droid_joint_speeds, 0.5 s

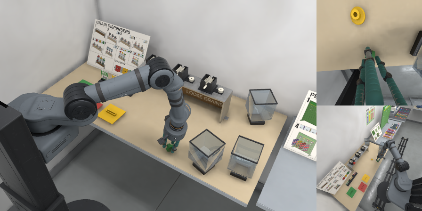R joints 62 -21 71 96 32 24 -114, 446 -323 34, 10 20 -97, 52 -85 -12, 40. Torso joints 861. Base. Camera -335 -767 1164, 61 40 -69, 54 -84 -1

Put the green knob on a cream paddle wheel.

[0.00, 0.00, 0.04, -0.03, 0.01, 0.00, -0.01, 1.00, 0.000, 0.000, 0.000, 0.000]
